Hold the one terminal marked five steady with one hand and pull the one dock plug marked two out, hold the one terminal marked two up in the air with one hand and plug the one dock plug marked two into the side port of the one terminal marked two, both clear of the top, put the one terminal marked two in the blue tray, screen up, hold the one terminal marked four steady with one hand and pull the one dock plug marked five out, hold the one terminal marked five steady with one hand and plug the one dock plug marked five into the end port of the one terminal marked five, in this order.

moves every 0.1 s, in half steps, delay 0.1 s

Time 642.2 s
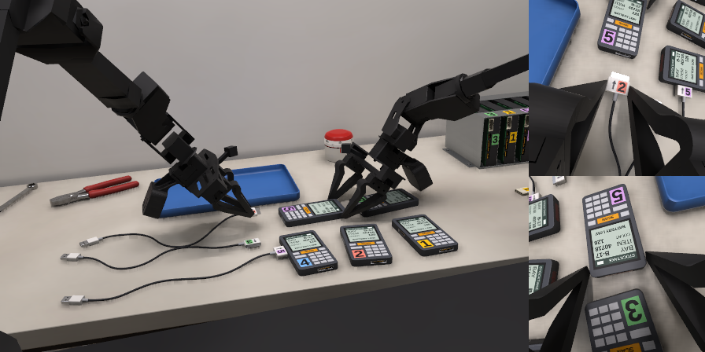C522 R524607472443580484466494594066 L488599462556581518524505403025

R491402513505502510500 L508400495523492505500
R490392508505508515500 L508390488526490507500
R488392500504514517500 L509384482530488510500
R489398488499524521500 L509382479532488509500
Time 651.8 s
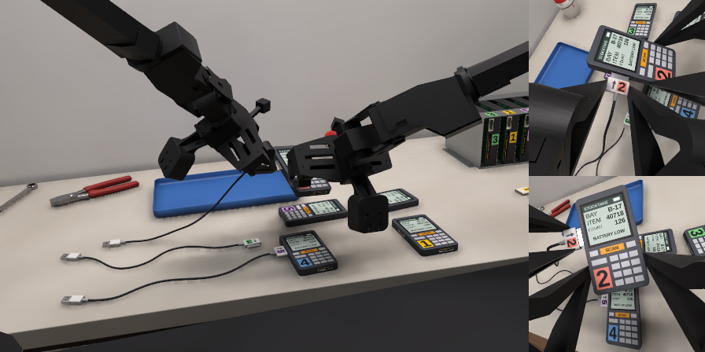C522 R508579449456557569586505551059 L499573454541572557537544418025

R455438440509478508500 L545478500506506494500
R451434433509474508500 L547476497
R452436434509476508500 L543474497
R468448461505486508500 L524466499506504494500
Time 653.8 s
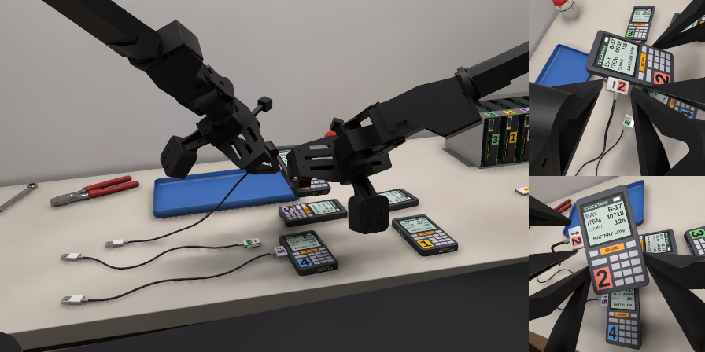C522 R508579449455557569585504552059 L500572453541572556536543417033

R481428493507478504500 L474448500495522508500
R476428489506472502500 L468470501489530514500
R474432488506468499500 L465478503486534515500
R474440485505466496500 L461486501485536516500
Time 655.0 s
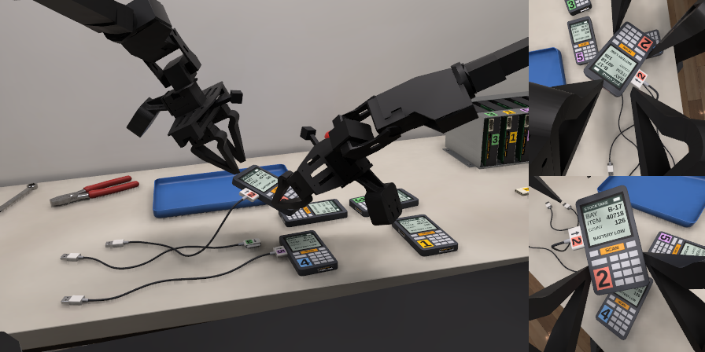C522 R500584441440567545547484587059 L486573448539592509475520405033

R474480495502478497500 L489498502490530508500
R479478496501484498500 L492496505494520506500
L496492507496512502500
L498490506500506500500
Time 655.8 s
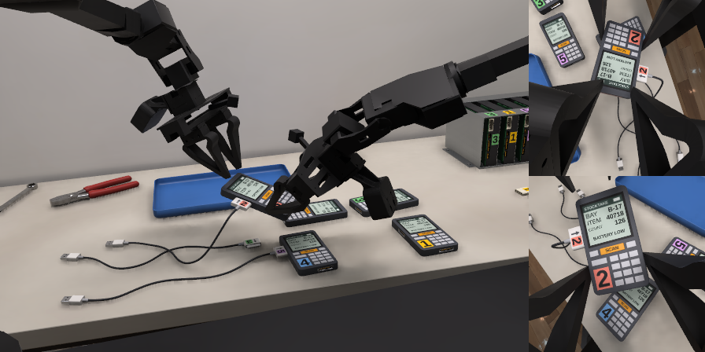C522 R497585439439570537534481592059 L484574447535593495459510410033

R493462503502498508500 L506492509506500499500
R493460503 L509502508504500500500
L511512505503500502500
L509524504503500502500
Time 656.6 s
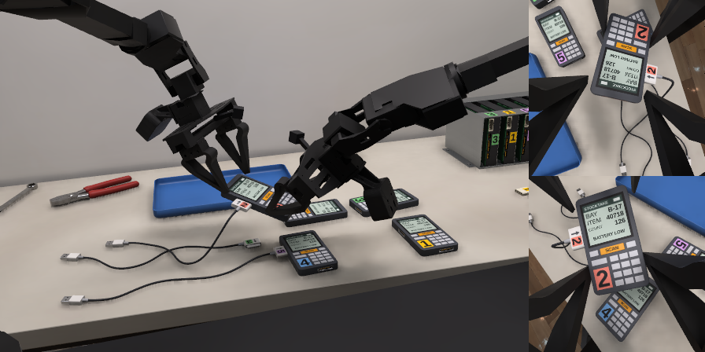C522 R497585439439570536533481592059 L485579448534594496458511410066

hold
hold
hold
L502490504503500499460
L502482504504500498460
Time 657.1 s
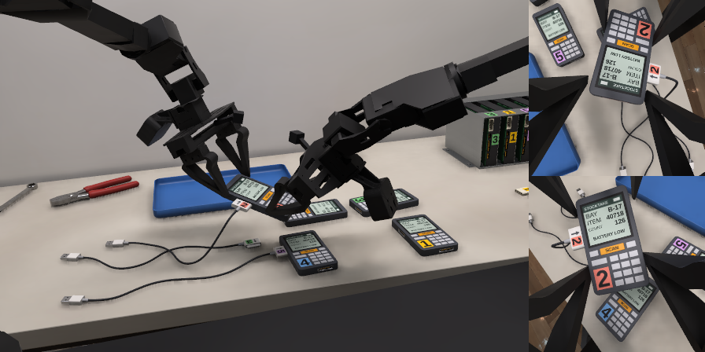C522 R497586439439570536533481592059 L485581448534594496458511410066

L504482505504500498460
L504480505504500498490
L504480505504500498490
L504480505504500498490
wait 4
R492442502503500509510 L503478507
R494428498504498512500 L503478507505500496500
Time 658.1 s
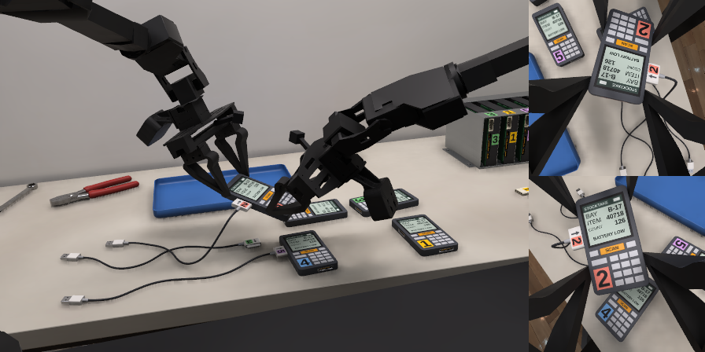C522 R497586439439570536533481592059 L485581448534594496458511410059

R500422496503498514500 L505476508
R508418488 L503478509
R518416483501502513500 L500480519505494496500
R526420479498508511500 L495484530504488493500
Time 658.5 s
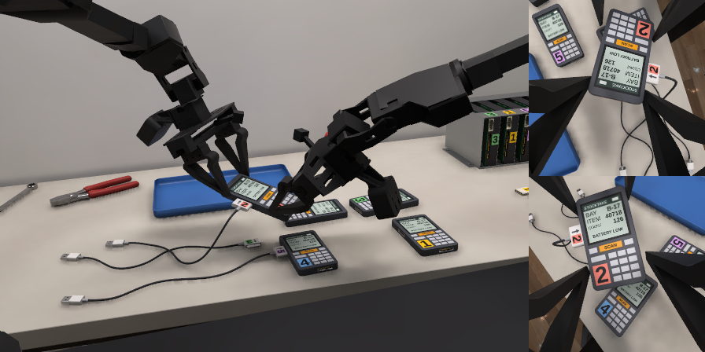C522 R499584439438570536533481592066 L485581448534594495458511410059

R522424476493516510500 L485488550504476491500
R516432475489524510500 L476494568504466486500
R513464475483530504500 L467496581504458483500
R512498474481536497500 L460498591504454483500
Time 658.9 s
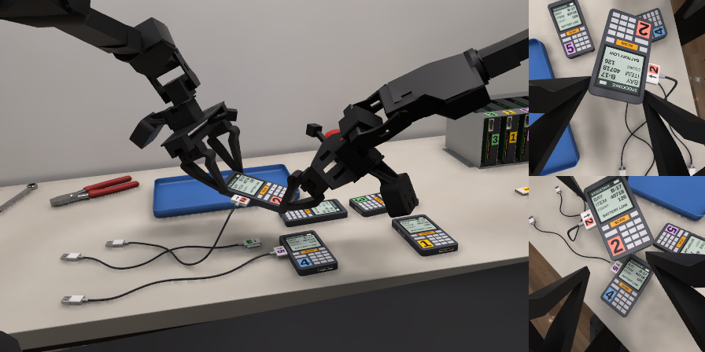C522 R504582435442572539542486590066 L482581453538592499470512406059

R511508476479540496500 L455500595503450481500
R508516477476544496500 L454502597503450481500
R509520475474544495500 L453502598503450481500
R508514477476546496500 L455504599505450482500
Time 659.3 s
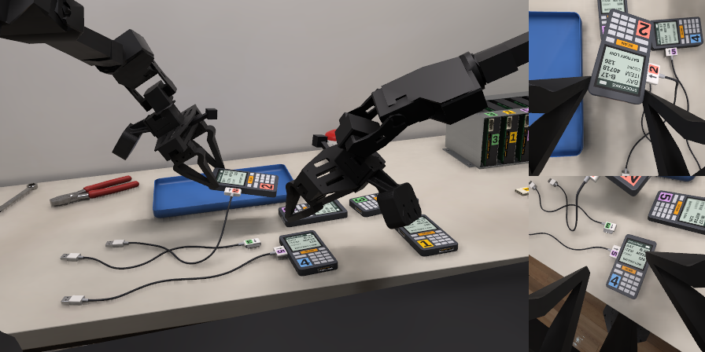C522 R507586432454579541561495579066 L475584466545589509496512401059

R506510475476546496500 L455506599505448482500
R506508475475546498500 L454508601505448482500
R506508475475544498500 L454508601505448482500
R505508477477544499500 L453510598505450482500
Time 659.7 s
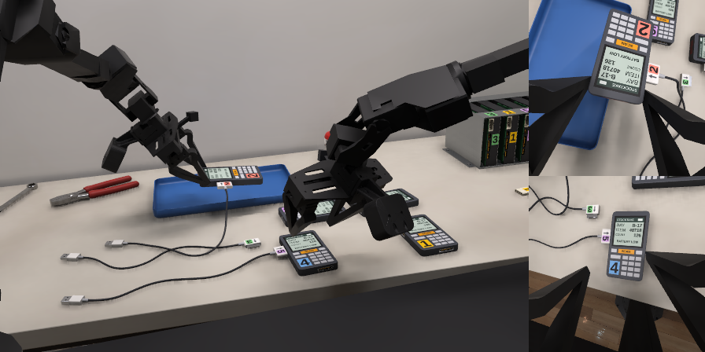C522 R509591429468586540579501561066 L468588479548585521524511403059

R505508477478542498500 L455508595505452482500
R504506479479538499500 L458508587506456483500
R502502482484530499500 L467502574506464487500
R499496487487522501500 L475494558507474490500
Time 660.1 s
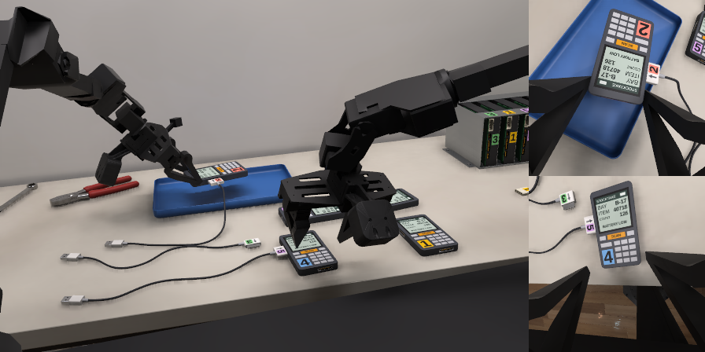C522 R512595426479591535591505541066 L461594491548581533548507412059

L486486541
R493486496
hold
L499474516507496497500
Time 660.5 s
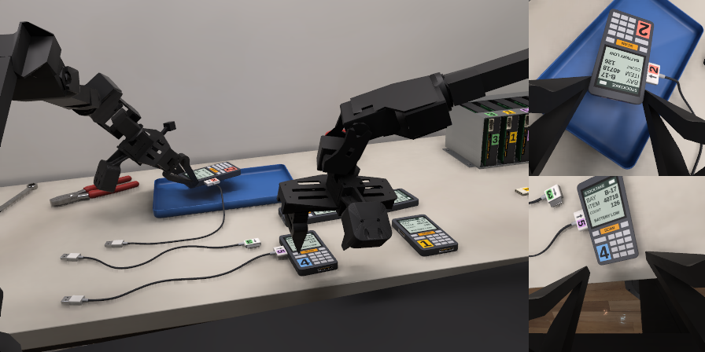C522 R512596424482593533594506535066 L458596496547580537554506416059

hold
hold
hold
hold
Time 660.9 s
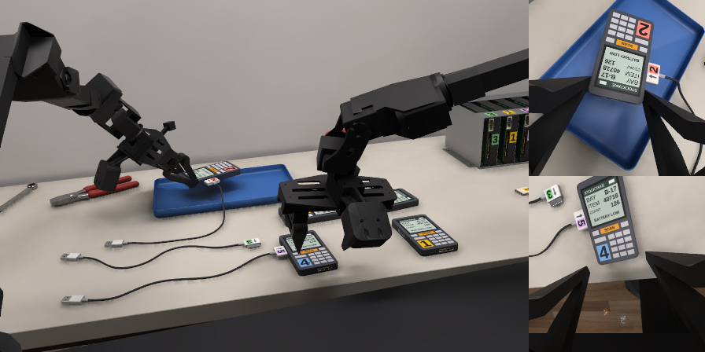C522 R512596424482593533594506535066 L458596496547580537555506417059

L499488509504498498500
L500504504
L499518502503500499500
L497528501
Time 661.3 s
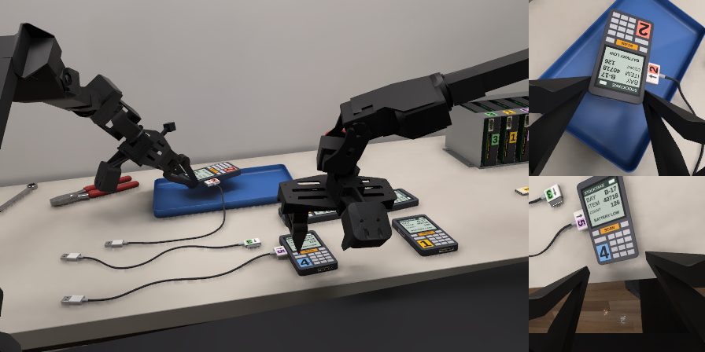C522 R512596424482593533594506535066 L458597496547580538555507417059

L499528502
L498522503
L498512506
L499502509
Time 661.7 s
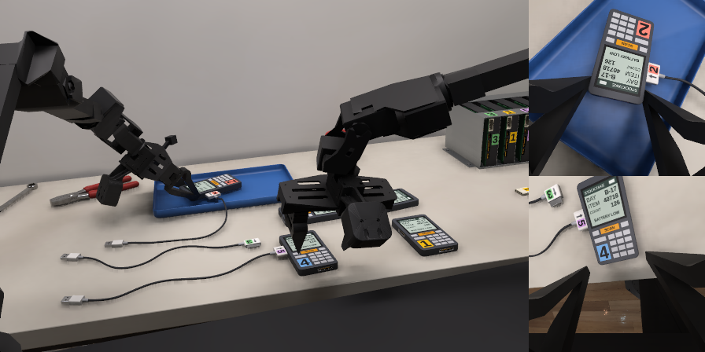C522 R512596424482593533594506535066 L458603495547580537554507416059

L499494509
hold
hold
R487454501502502508500 L499460513508500498510
R483430504501502513500 L498430518513500499500
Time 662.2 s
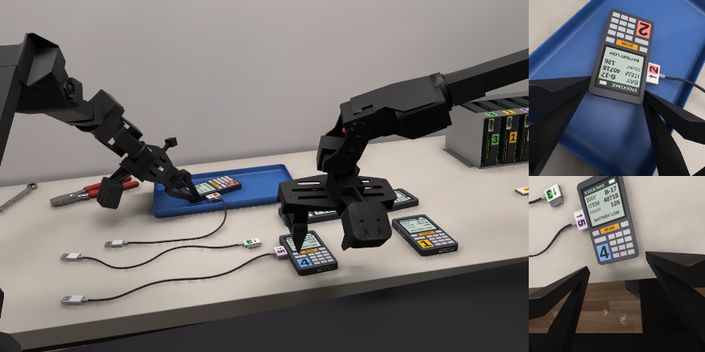C522 R512596424482593533594506535066 L458603496548580537555506417059

R482422505503500514500 L499414521
L499400516
R482432505501500513500 L508388505512500500500
R487450506502500508500 L520382491512504500500
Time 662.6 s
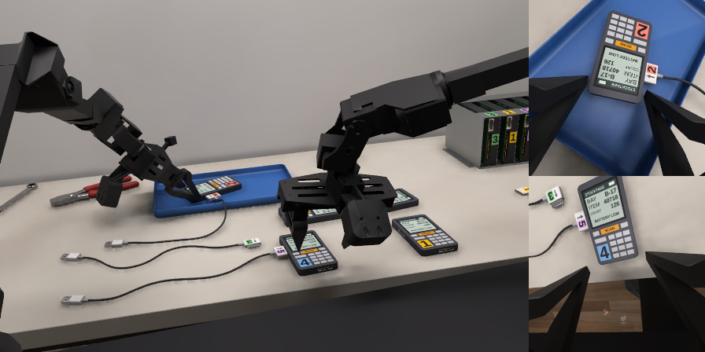C522 R512595424482593533594506534066 L458602495548580537555506417066

R490468505501500506500 L537392462512508500500
R492482505501500503500 L556404436512512500500
R492488505 L568416413513516499500
L575424398511516498500
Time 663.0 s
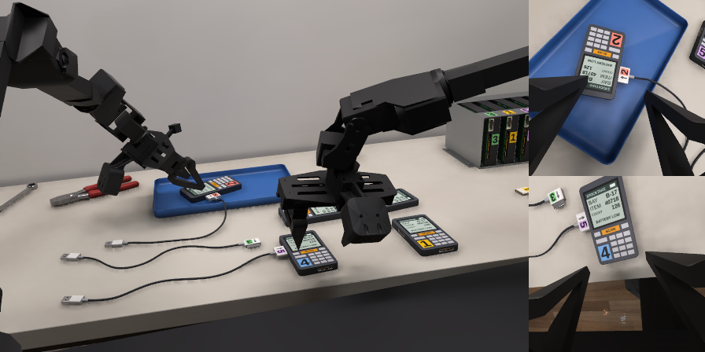C522 R512595425483593533594505534066 L463595488549580535551506414066

L577436388510518499500
L576444385507518500500
L576452385507518500500
L578460386508518498500
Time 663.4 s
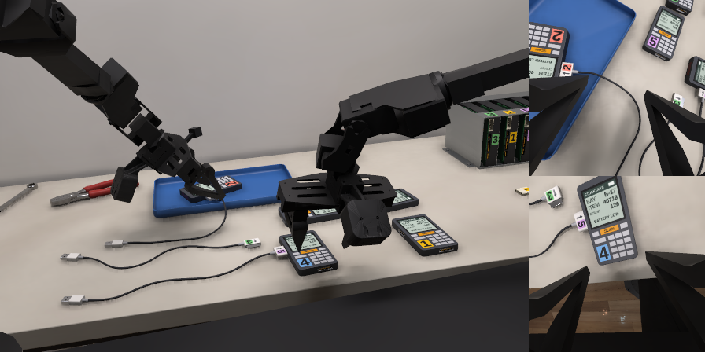C522 R512595425483593533594505534066 L475593470552581529542506409066

L578468386508518498500
L577476388508518498500
R491486503 L572482392507516500500
R491488503 L567484400507516500500
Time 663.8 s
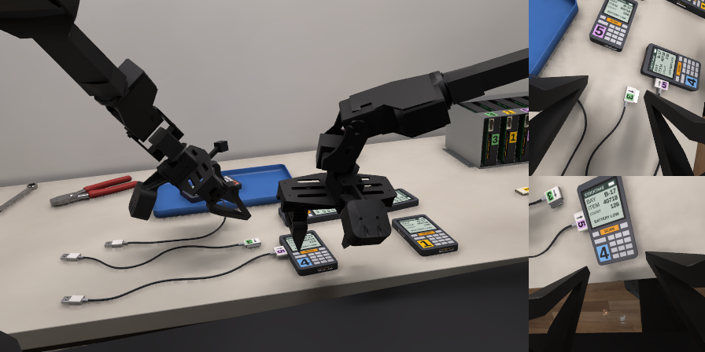C522 R512595425483593533594505534066 L486594451554581523532506406066

R491490503 L554480420507512497500
R493492503 L541476443507508497500
L525472469
L515468488508502498500
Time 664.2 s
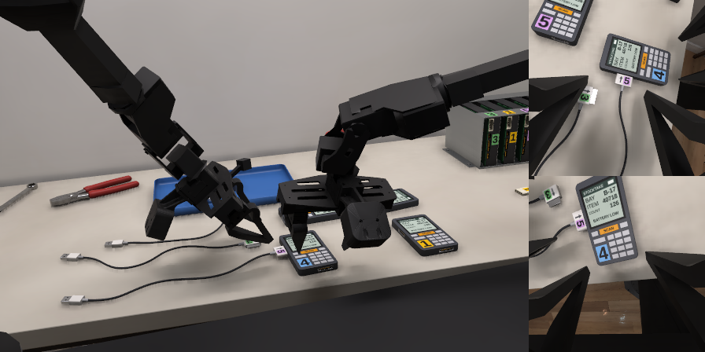C522 R512596425483593533594505534066 L494597438555582519526505404066

L509466501
hold
R495488504 L506468509509500497472
R491494506 L512486510507500497500
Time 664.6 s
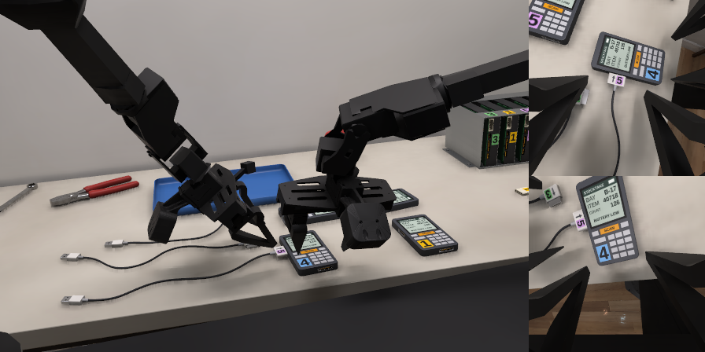C522 R512596425483593533594505534066 L495597436554582519525505403065

R487502509 L518506512504500498500
R484512511500498504500 L523524512502500501500
R480516513 L526536512
R482514512 L521532511
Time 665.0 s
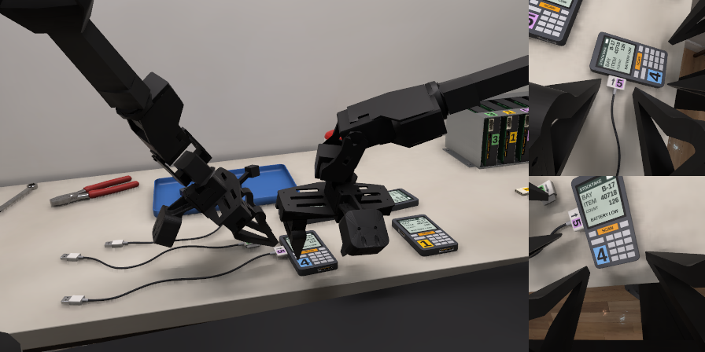C522 R512599425483593533594505535066 L497600436554582519525505403038

R484510511501500506500 L517522511
L511510512
hold
L507494512
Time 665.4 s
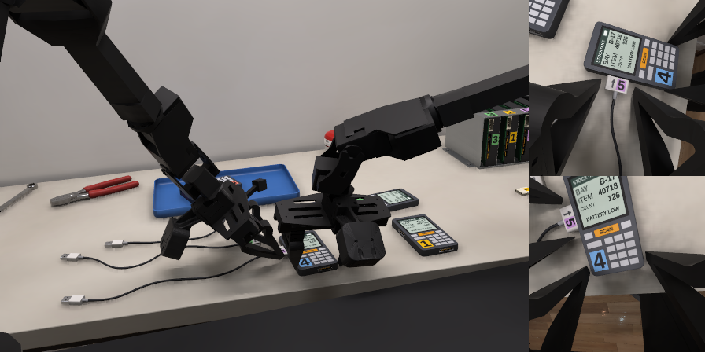C522 R511604426483593532594505535066 L498605436554582518525505403038

hold
R492486505501502506460 L508490510504502498462
R502502501500500500460
R511518498499500494460 L506490509504500498500
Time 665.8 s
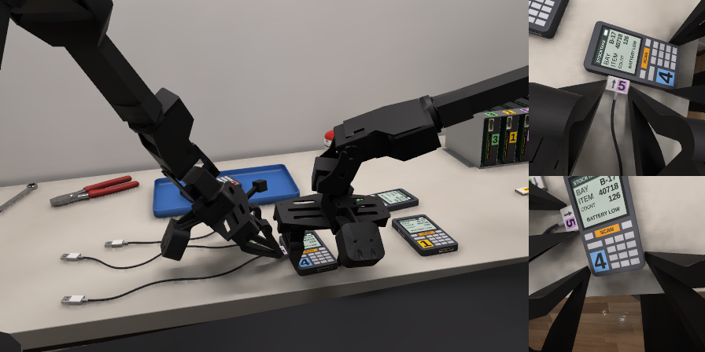C522 R511604426483593532594505535060 L498605437554582518525505403025

R514522497500500493490
R514522497500500493490
R514522497500500493490
R514524497 L505490508
R518526502498502492500 L496486509503498499500
R523530508498504492500 L486484510503496499500
R525532509498506492500 L476480511
R526534512 L469476511
R527532510 L461476508
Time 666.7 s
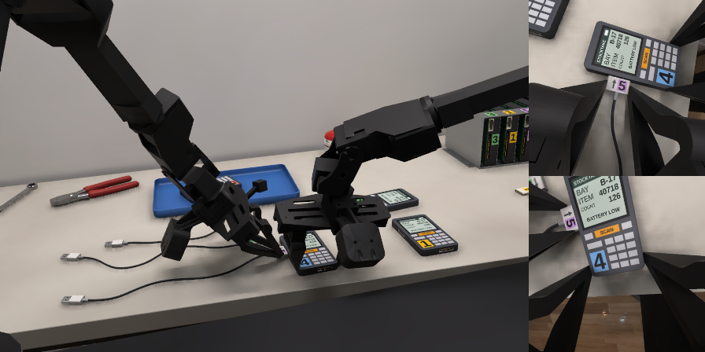C522 R511604426483593533594505535060 L498605437554582518525505403025

R523530508 L455474507
R519528503497506493500 L456468505507498500500
R514526497497502493500 L469456499508502498500
R512524496 L481446497
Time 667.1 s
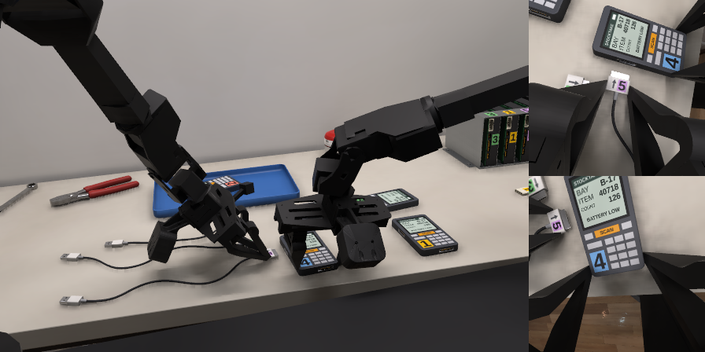C522 R511604426483593533593505535060 L493605436553583518526504404025

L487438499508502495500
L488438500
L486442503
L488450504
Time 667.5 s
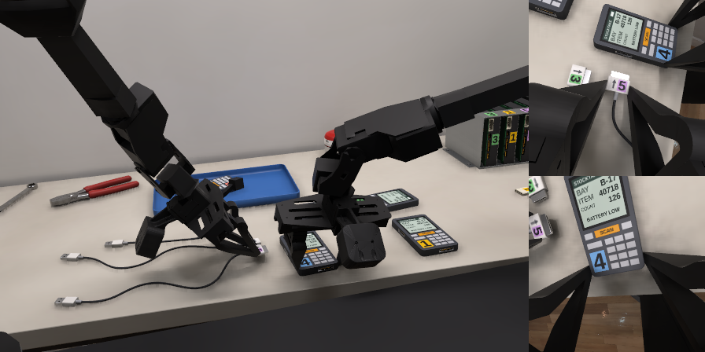C522 R511604426483593533593505535060 L490602434553583518525505403025

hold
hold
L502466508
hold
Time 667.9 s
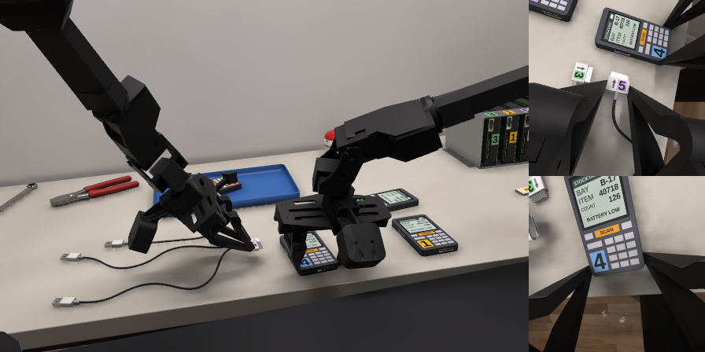C522 R511604426483593533593505535060 L488600434553583518525505403025

R511516498499500494510 L503468509
R500480500501500503500 L504476512505500496500
R490440501503500509500 L505484518502500497500
R490422501502502511500 L506482528
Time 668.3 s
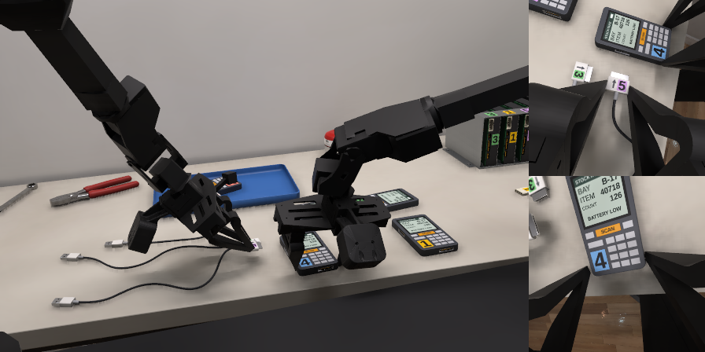C522 R511604426483593533593505536065 L488600434553583517525504403025

R488410500 L507478540503500495500
R486398503507498514500 L507476548504500493500
R487394506514494519500 L509474553504500493500
R487398516523486520500 L508474558504500493500
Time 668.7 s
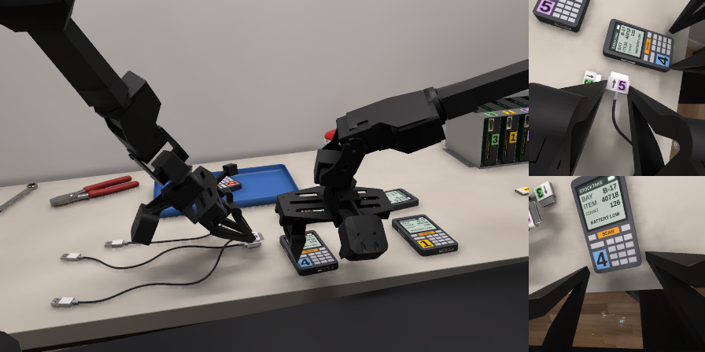C522 R512600426483592535593504536066 L488598438555582518525505403025

R489406524530480524500 L507476559503500492500
R493416536534474524500 L509480560503500492500
R496422543536468526500 L508484562503500492500
R498426544535464523500 L508488562504500493500
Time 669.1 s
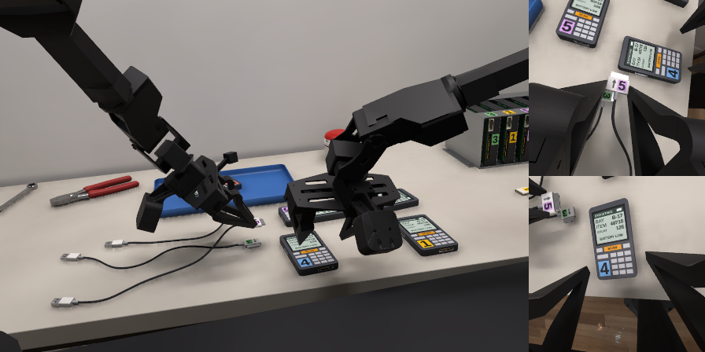C522 R512595430473585545589504546066 L489596446557580518525504403025

R500426545533460523500 L508490562505500492500
R500428545531458522500 L509494560504500491500
R500432548528456523500 L509496560504498491500
R502436549524454522500 L510498559504500491500
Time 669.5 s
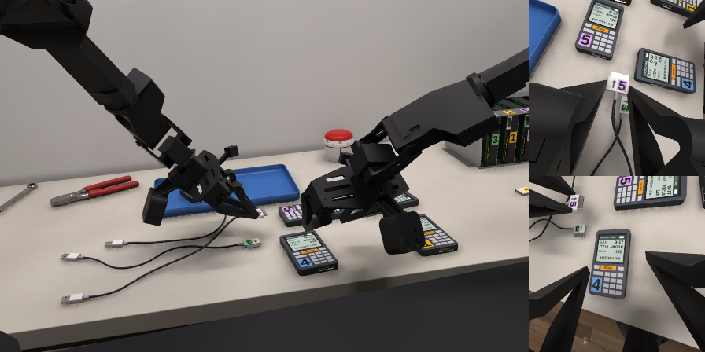C522 R514592436457575550576501564066 L490596454560578518524504403025

R504438550520452520500 L509498553
R507442552517450518500 L507496545504500493500
R509448553514448516500 L506494535
R516474553508448510500
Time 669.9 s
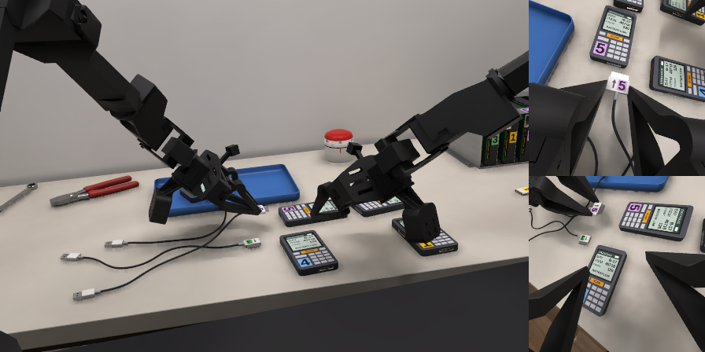C522 R516591443440568543557499582066 L491598460562576519524504403025

R521498552504448505500 L504488519
R519496555501448506500 L503486514
R513490561500448504500
R519500560498448499500
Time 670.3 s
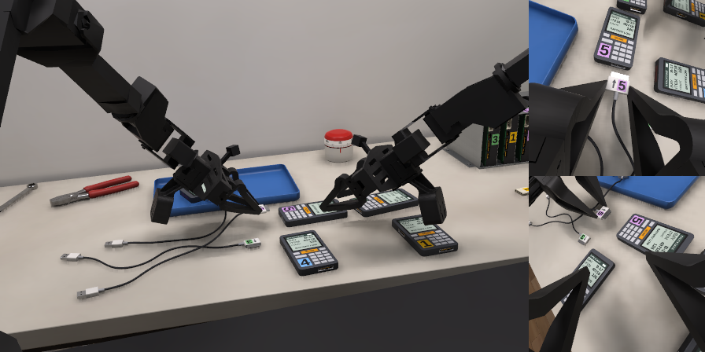C522 R518592451428565525532499595066 L491599461563576519524504403025

R520506561500448493500
R519502562503450492500
R519502562505450489500
R519502562506452487500
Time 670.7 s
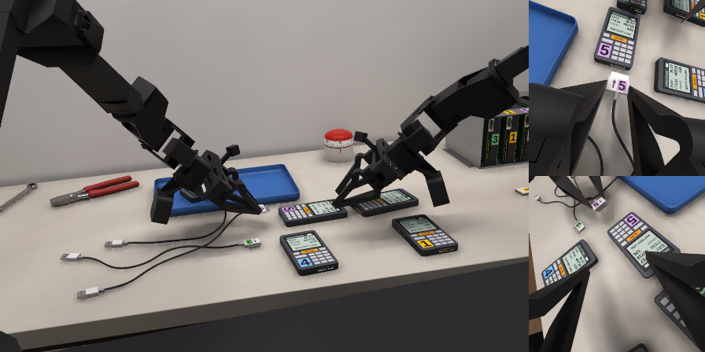C522 R521595459427569504504499600066 L491599461563576519524504403025

R519502562508454484500
R518502561509458482500
R518500557512464482500
R515496547511472486500
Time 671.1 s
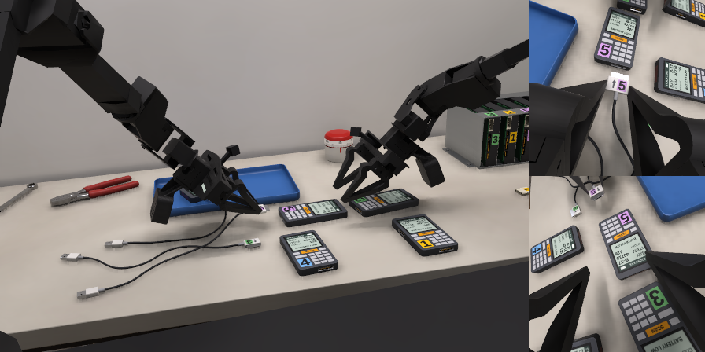C522 R525598467435576489479497598066 L491599461563576519524504403025

R511494538510480488500
hold
hold
hold
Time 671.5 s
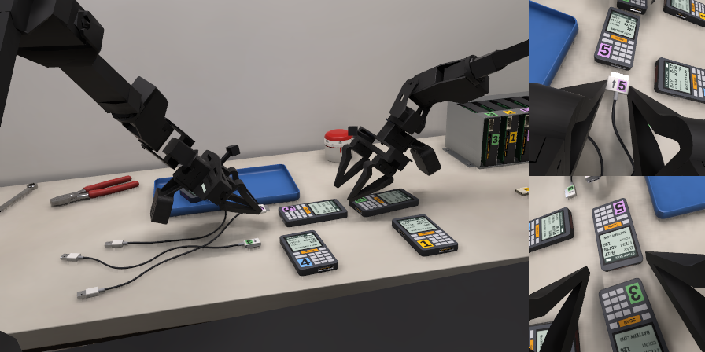C522 R527599472443581485469496595066 L491599461563576519524504403025

hold
R487490509505500503500 L509492513504500498500
R480500506 L513498513
R473512504507498504500 L519506515
R468520501 L524510515506500499500
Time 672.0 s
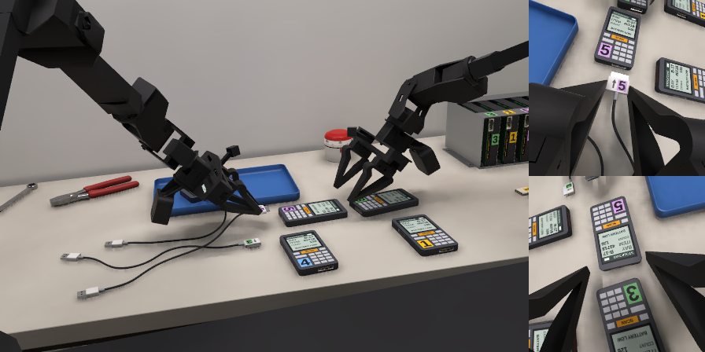C522 R527600472443581485468495595066 L491599462563575519524504403025

R473518502 L521508516
R477510502 L516504515
R482498503
hold
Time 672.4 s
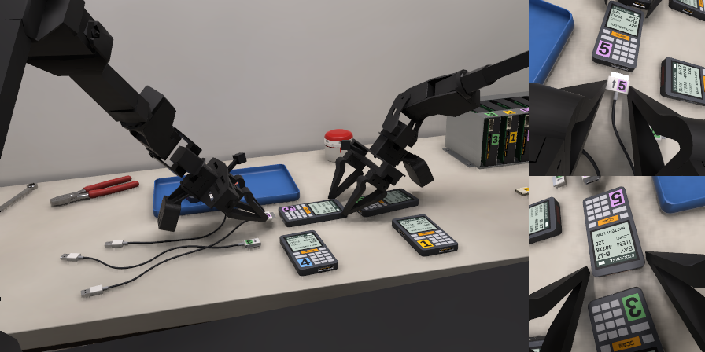C522 R524606472444581486467494594066 L494603462563576519524504403025

hold
L507486512
R488482504504500505460
R490478505504500505460 L510488511
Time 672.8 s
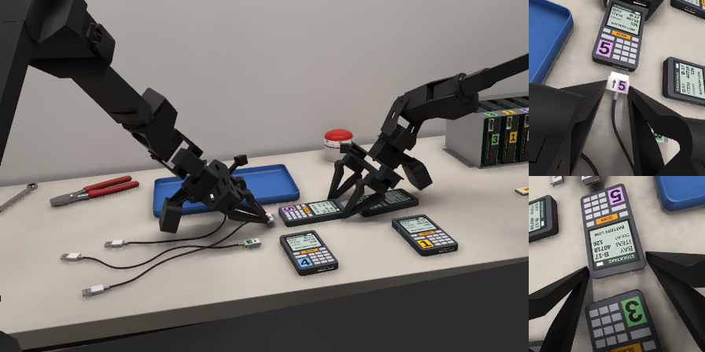C522 R524607472444581486467494594061 L494603462563575519524504403025

R492472505502500504490 L511492512
R494472506502500504490 L516494513
R494472506502500504490 L516494513
hold
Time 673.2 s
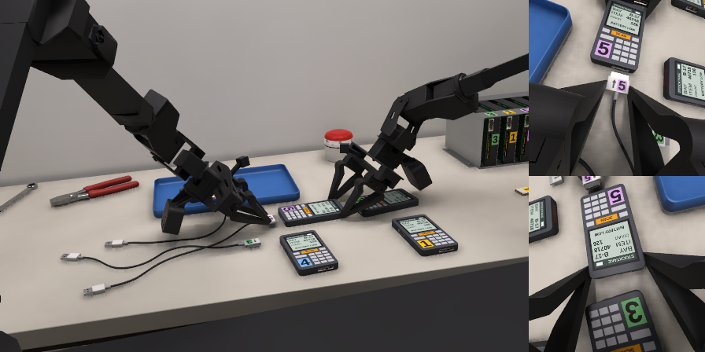C522 R524607472443581486467494594059 L495604463563575519524504403025

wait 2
L507486512
hold
L510486514
L513488513
L513488513
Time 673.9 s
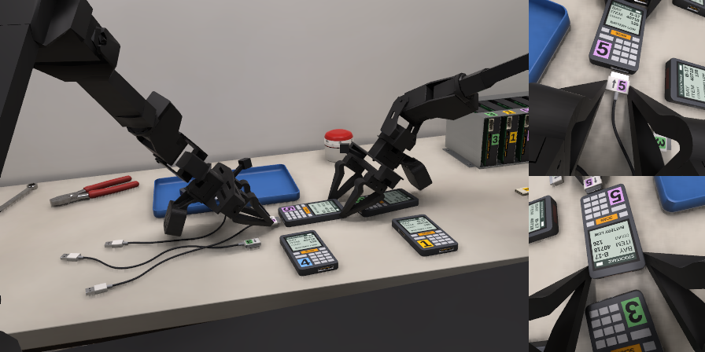C522 R524607472443581486467494594059 L495605463563575519524504403025

hold
L509486513
hold
hold
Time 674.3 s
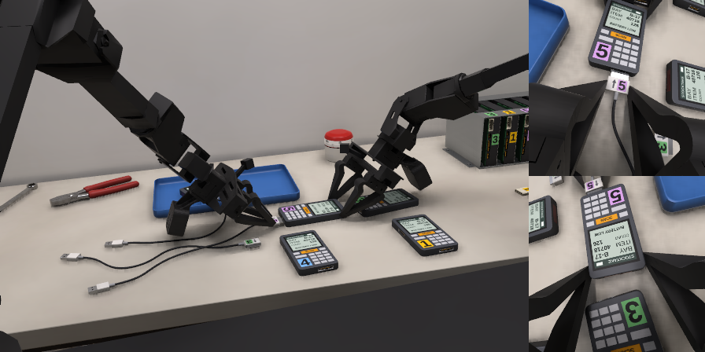C522 R524607472443581486467494594059 L496605463563575519524505403025

hold
R501498498500500500500 L510486511
R508520491498498496500 L514488511
R502522482 L525484509504502498500
R493518474497496498500 L537480505505504496500
